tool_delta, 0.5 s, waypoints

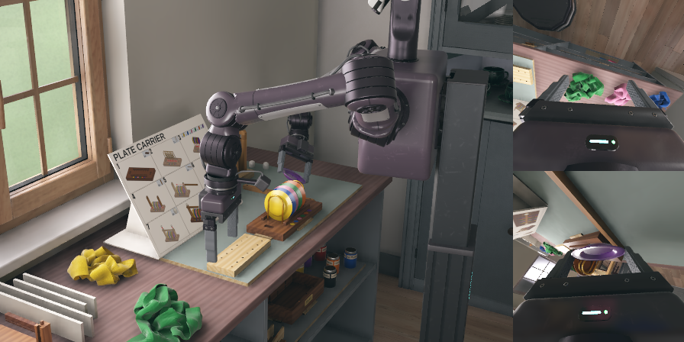R 125 883 2237, -14 69 -71, 83 48 29, 94. L -68 687 1350, 0 100 0, -31 0 -95, 110. Base. Camera 973, 0 36 93, 100 0 0

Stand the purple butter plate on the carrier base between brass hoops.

R446466508504499417492 L499500500 B500500500
